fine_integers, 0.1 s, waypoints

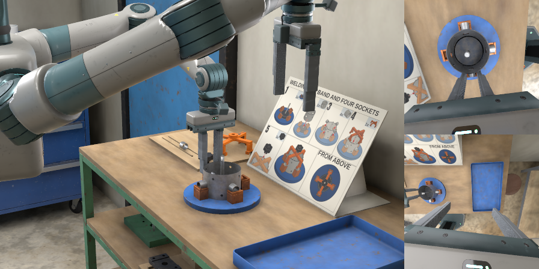R 642 -319 362, 0 0 -100, 0 -100 0, 128. L 594 54 66, 0 0 -100, -99 -17 0, 31. Camera -34 -1571 751, 33 89 -32, 94 -35 0
64181,-31913,36244,-31399,2,35,12800,59428,5439,6598,-23983,20281,102,3144

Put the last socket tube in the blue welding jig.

64156,-31897,36261,-31396,7,31,12800,59367,5844,9905,-23935,20312,31,3144
